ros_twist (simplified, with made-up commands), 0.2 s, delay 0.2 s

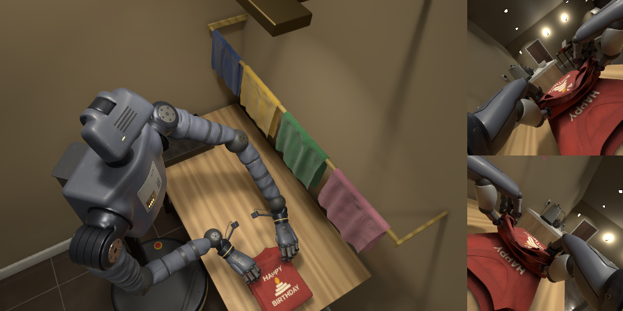R 492 -37 889, 51 -23 -83, 77 -33 55, 5, tips 13 39 123, 21 58 125, 4 59 125, -13 53 122, -27 55 109. L 593 60 891, 25 -50 -83, -37 74 -56, 3, tips 17 -40 122, 21 -58 125, 4 -57 125, -12 -52 122, -27 -55 109. Base. Camera 455 -478 2248, -11 58 -81, 97 23 4

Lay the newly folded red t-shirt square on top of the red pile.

right_twist: {linear: {x: -0.012, y: 0.016, z: -0.018}, angular: {x: 0.01, y: 0.01, z: -0.03}}
right_gripper: {position: 0.000}
right_thumb: {thumb_x: 0.000, thumb_y: 0.000, thumb_z: 0.000}
right_index: {index_x: 0.000, index_y: 0.000, index_z: 0.000}
right_middle: {middle_x: 0.000, middle_y: 0.000, middle_z: 0.000}
right_ring: {ring_x: 0.000, ring_y: 0.000, ring_z: 0.000}
right_little: {little_x: 0.000, little_y: 0.000, little_z: 0.000}
left_twist: {linear: {x: -0.016, y: 0.016, z: -0.021}, angular: {x: 0.02, y: 0.01, z: -0.02}}
left_gripper: {position: 0.000}
left_thumb: {thumb_x: 0.000, thumb_y: 0.000, thumb_z: 0.000}
left_index: {index_x: 0.000, index_y: 0.000, index_z: 0.000}
left_middle: {middle_x: 0.000, middle_y: 0.000, middle_z: 0.000}
left_ring: {ring_x: 0.000, ring_y: 0.000, ring_z: 0.000}
left_little: {little_x: 0.000, little_y: 0.000, little_z: 0.000}
cmd_vel: {linear: {x: 0.000, y: 0.000}, angular: {z: 0.00}}
